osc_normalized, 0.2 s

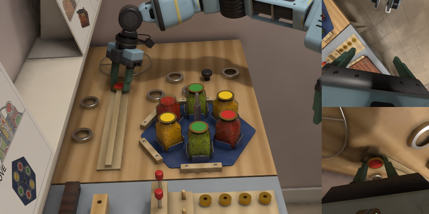R 409 -776 24, 34 3 -94, -10 99 0, 46. L 431 -32 252, 0 0 -100, 0 100 0, 110. Base. Camera 1119 285 805, -52 -64 -57, -74 66 -6

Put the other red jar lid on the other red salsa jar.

[0.000, 0.000, 0.017, 0.000, 0.000, 0.000, 0.22, 0.000, 0.000, 0.000, 0.000, 0.000, 0.000, -1.00, 0.000, 0.000, 0.000]
